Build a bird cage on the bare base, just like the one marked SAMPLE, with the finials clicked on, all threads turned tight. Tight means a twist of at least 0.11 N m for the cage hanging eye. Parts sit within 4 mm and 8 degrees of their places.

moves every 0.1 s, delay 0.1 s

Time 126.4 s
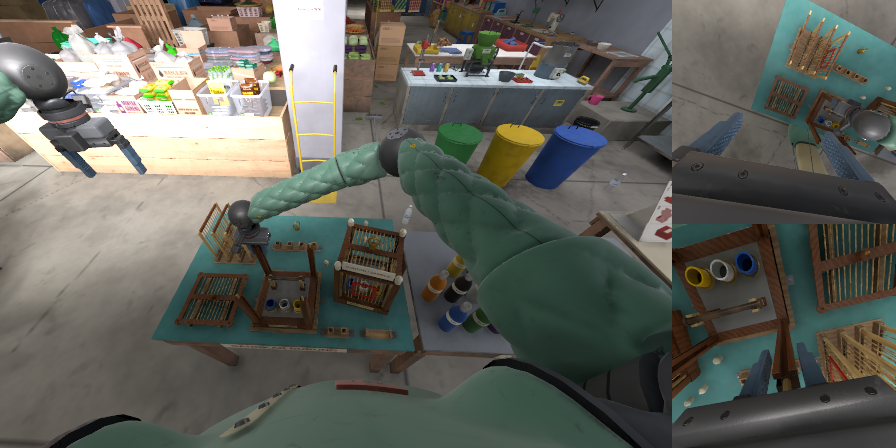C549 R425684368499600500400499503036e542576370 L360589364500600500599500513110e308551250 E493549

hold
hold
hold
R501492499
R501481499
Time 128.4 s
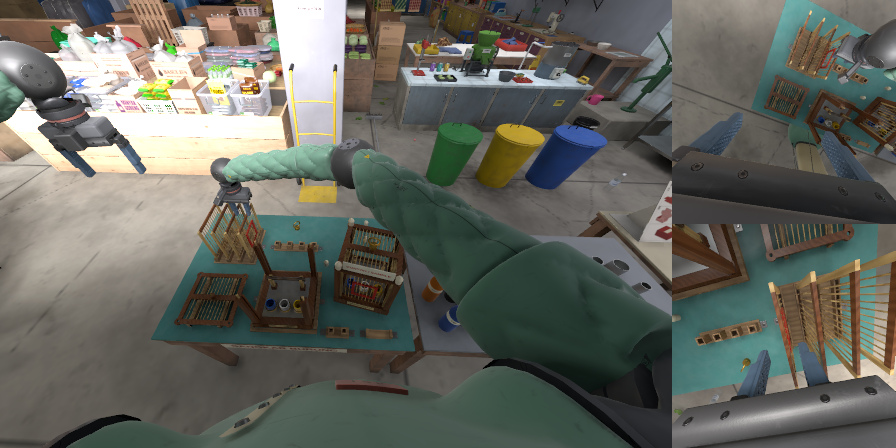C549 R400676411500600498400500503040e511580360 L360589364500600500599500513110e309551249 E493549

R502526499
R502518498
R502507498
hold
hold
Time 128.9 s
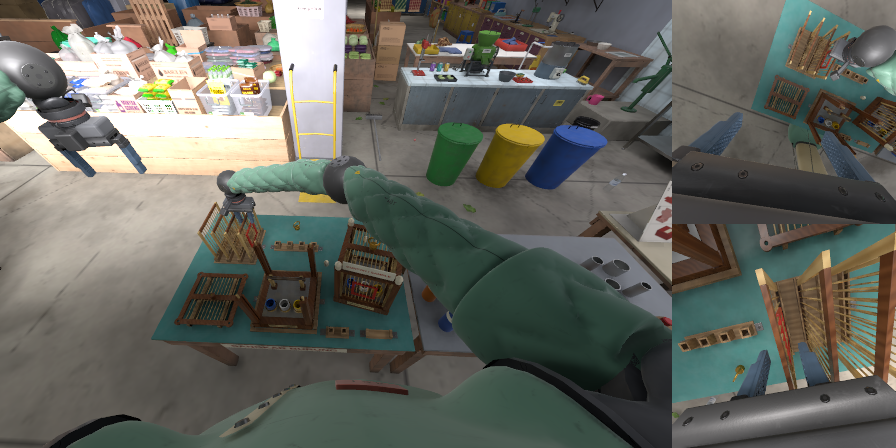C549 R400688411500600499400500503040e507587356 L360589364500600500599500513110e309551250 E493549

hold
R501498499500500500460
hold
hold
hold
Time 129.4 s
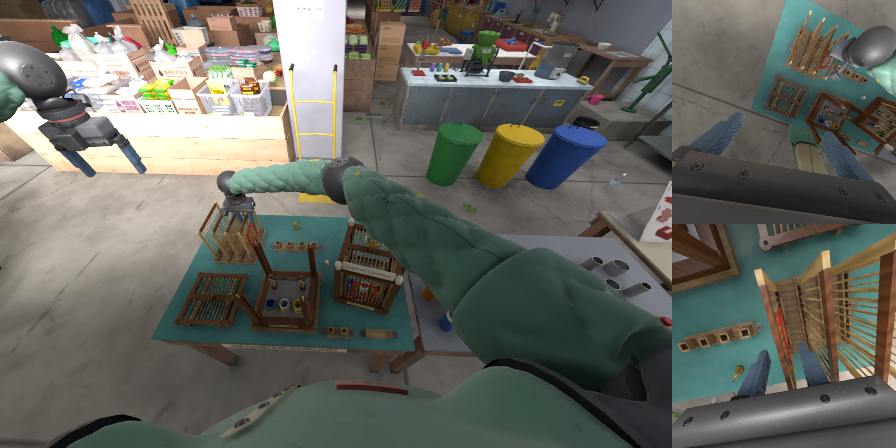C549 R400689411500600499400500503032e507588356 L360589364500600500599500513110e309551250 E493549

hold
hold
hold
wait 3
R502492499
R502482499
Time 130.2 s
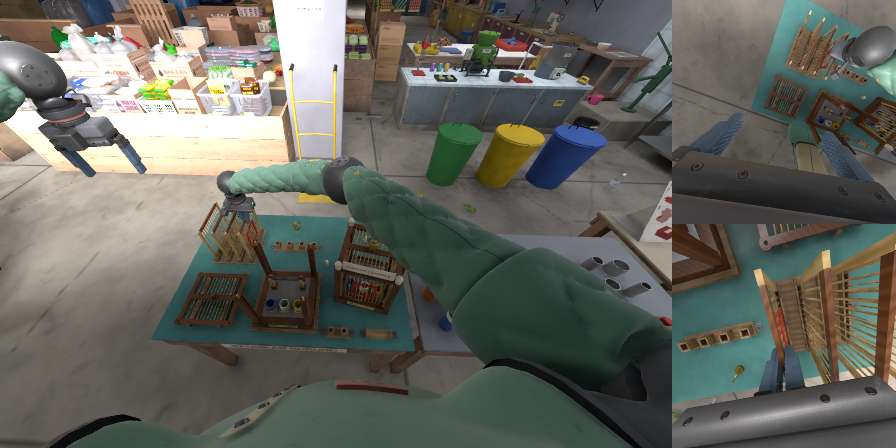C549 R400689411500600499400500503005e507588356 L360589364500600500599500513110e309551250 E493549

R502467499
R502452498
R503443497500501500500
R503440494500502500500
R505439491500504500500
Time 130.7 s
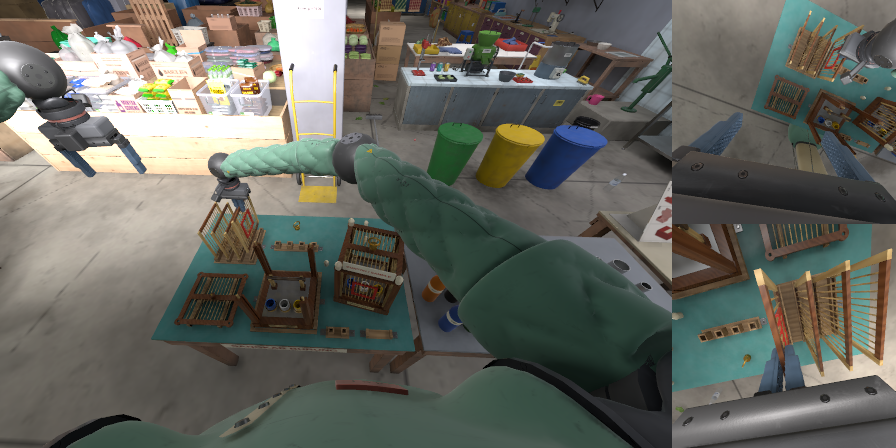C549 R401667410500600500400500504005e513576362 L360589364500600500599500513110e309551249 E493549

R507438488500505500500e505468506
R510441484499507500500e509467505
R512441478499510500500e513468505
R515446473499513500500
R517450468500515500500
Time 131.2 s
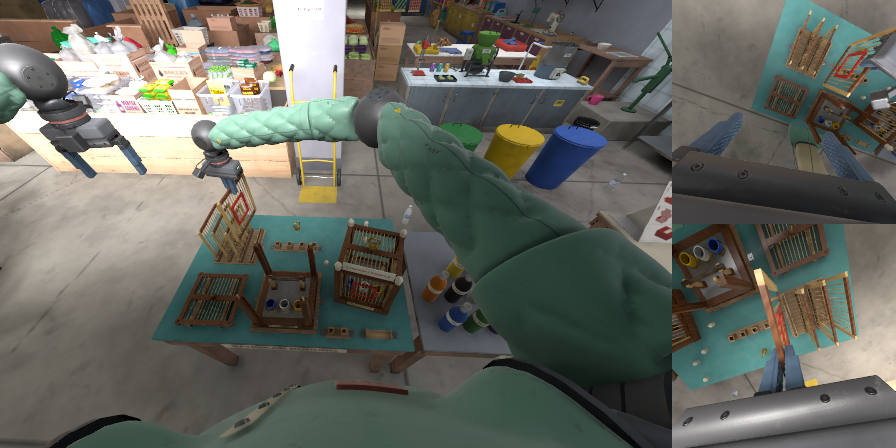C549 R405636402499600500402499518005e525555368 L360589364500600500599500513110e309551249 E493549

R520455462500517500500
R522461457499520500500
R524468453499522500500
R526474450499523500500
R528480448499525500500
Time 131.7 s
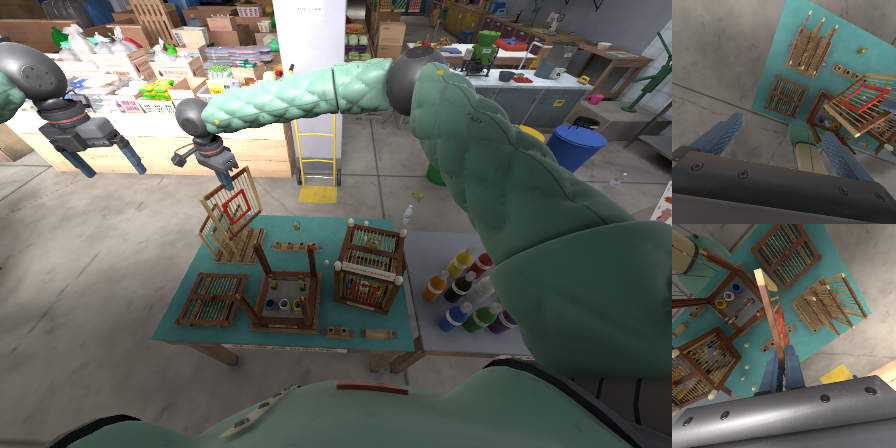C549 R416616380499600501414499551005e540538370 L360589364500600500599500513110e308551249 E493549

R528486447499525499500
R528490446499525499500e513486499
R528493445499526500500
R529495445499526500500
R529497445499526500500
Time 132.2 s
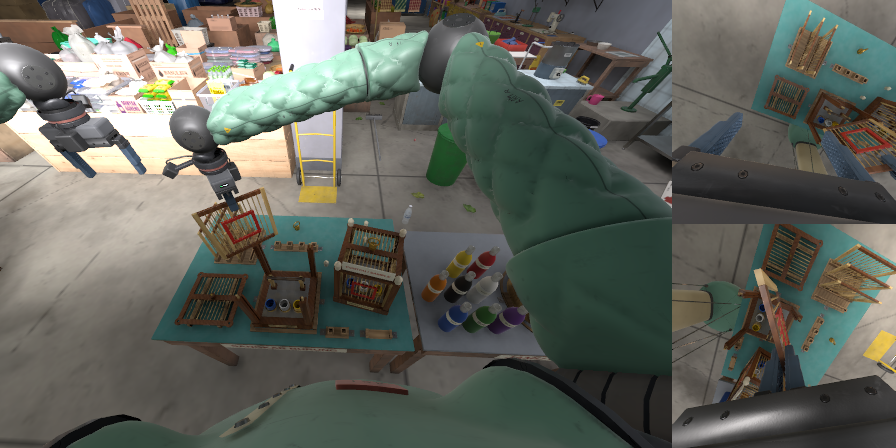C549 R431610352499600501447499585005e553527370 L360589364500600500599500513110e308551250 E493549

R529500445499526500500
R528505445499526500500e503495499
R527512448499524500500
R523520455499521500500
R518525466499516499500
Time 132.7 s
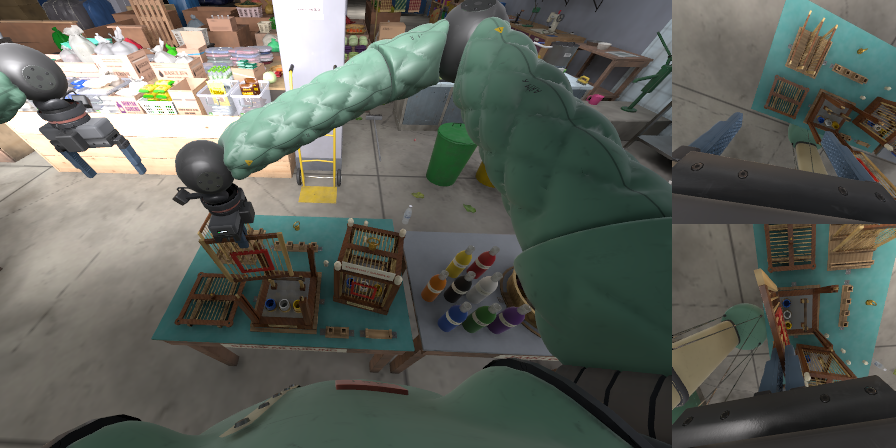C549 R445613325499600501491499600005e558522370 L360589364500600500599500513110e308551250 E493549

R510523481500509500500
R505517492500503500500
hold
hold
hold
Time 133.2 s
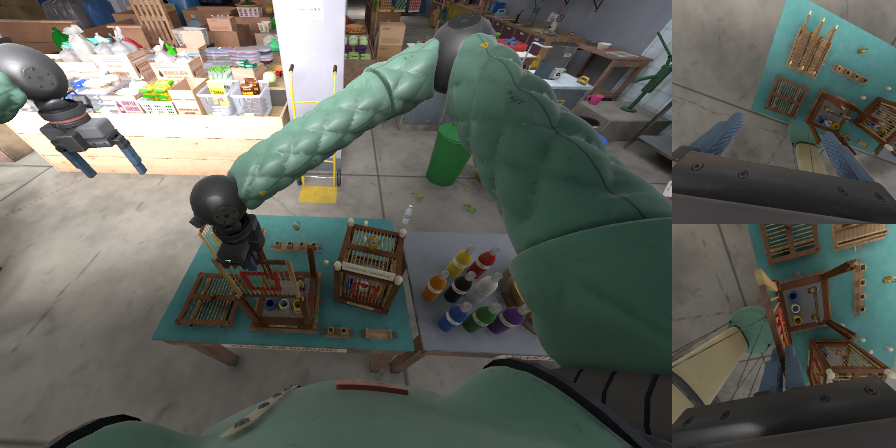C549 R449623318499600500502500600005e556527371 L360589364500600500599500513110e308551250 E493549

hold
hold
R501499499
R501502499
R501504498500501501500
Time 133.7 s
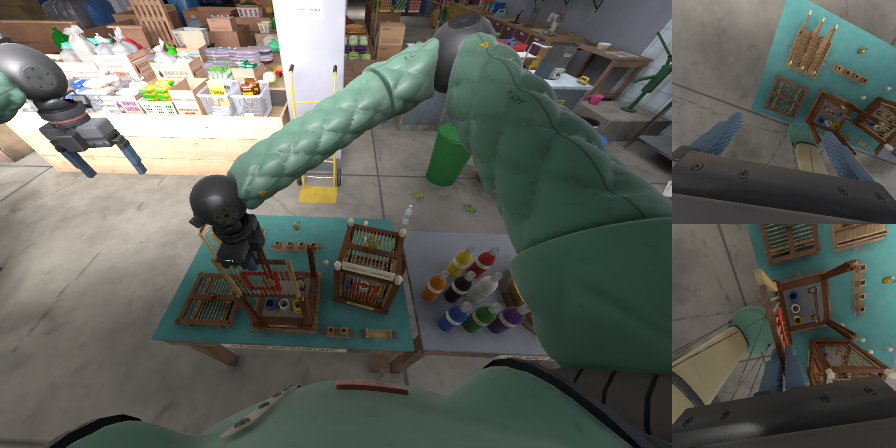C549 R449623318499600500502500600005e556527371 L360589364500600500599500513110e308551250 E493549

R501504498
R502504498
R502504498
R501505498
R501505498
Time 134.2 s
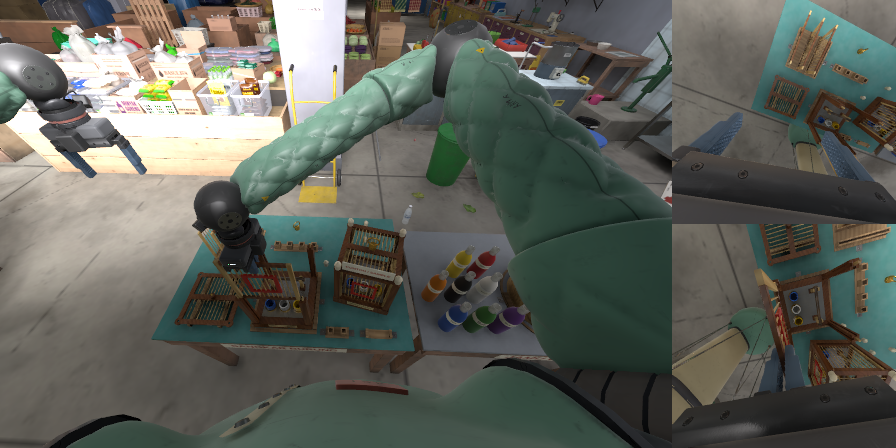C549 R449626317499600500503500600005e556529371 L360589364500600500599500513110e308551250 E493549

R501504499
R501503499
R502502499e497503500
Re497503500
hold
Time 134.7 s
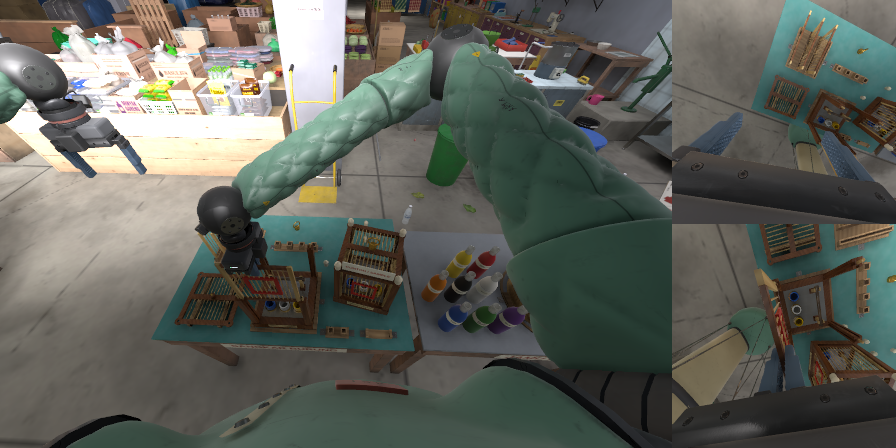C549 R449628317499600500503500600005e555531371 L360589364500600500599500513110e308551250 E493549

hold
R501509499
R501520499
R501531499e493523503
R501538499e492527503
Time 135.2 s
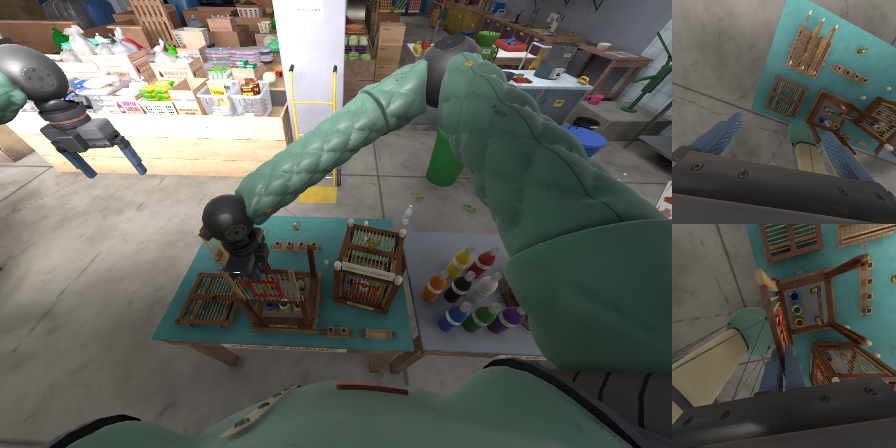C549 R449635318499600500503500600005e554534372 L360589364500600500599500513110e308551250 E493549

R501543499499500500500e490530502
R502544498
R501544499
R502543498
R502543498
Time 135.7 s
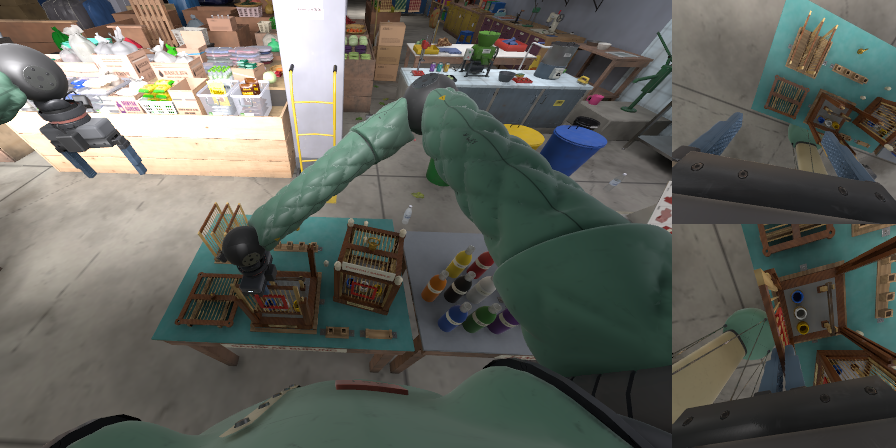C549 R449659317499600499503501600005e550549373 L360589364500600500599500513110e308551250 E493549

R501540499e491530498
R501533499e491522498
R501522499e493516498
R501515498e497513499
R502509499e499511499
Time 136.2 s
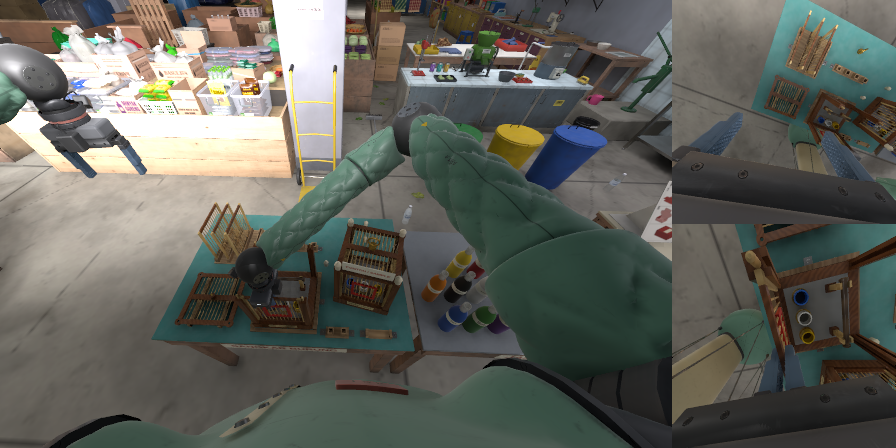C549 R449677317499600499503501600005e547563372 L360589364500600500599500513110e308551250 E493549

R502504499
hold
hold
hold
R501499499500499500535 L504507504500501500460
L507517510500501500460
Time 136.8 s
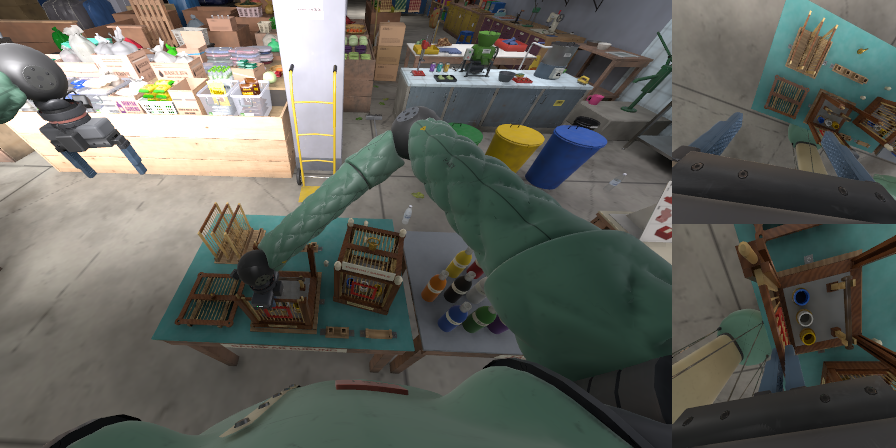C549 R449679317499600499503501600005e547565372 L360589364500600500599500513110e308551250 E493549

R501499499500500500500 L512529517500501500460
R501497499 L515538523500502500460
R501488499 L517545526500503501464e510513534
R501476499 L518547527501503500500e511512534
R502467499 L518546526501503500500
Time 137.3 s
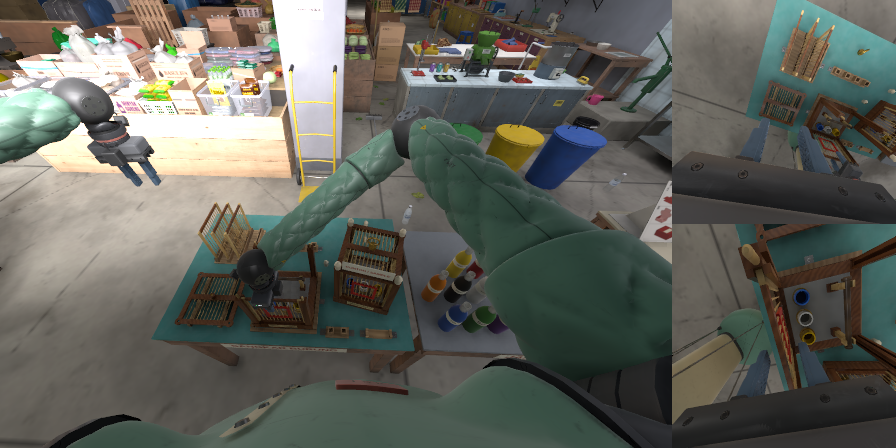C549 R449677317499600499503501600040e547564372 L365607375500600499600500509033e311556261 E493549

R504464500 L517545525501503500500
R514468509e517476503 L517546526501503500500
R526475519 L517548527
R538479530 L518548529501502501500
R545482535 L518547528501503501500
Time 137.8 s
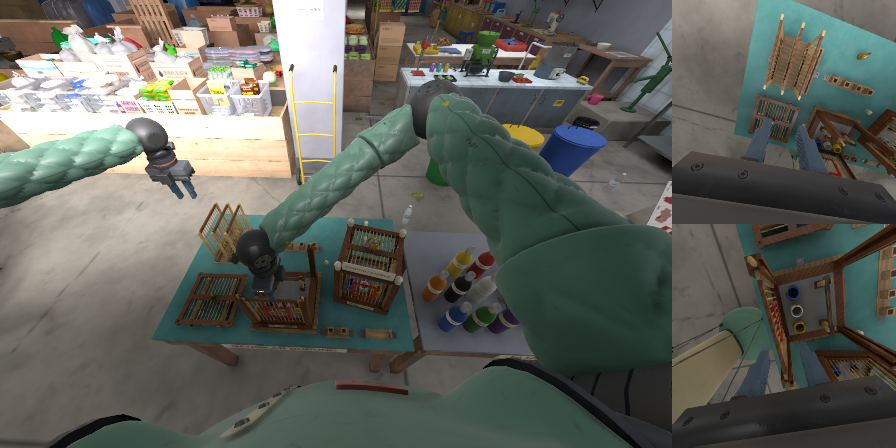C549 R455661322499600499503501600040e557551373 L374634390500600500600500505034e318564277 E493549

R548482537e557478495 L518547527500503500500
R548483537 L516547525501503500500
R548483538 L515549525501503500500e527524536
R547484536 L513547523501502500500
R547484537501500499500 L512543519501502500500
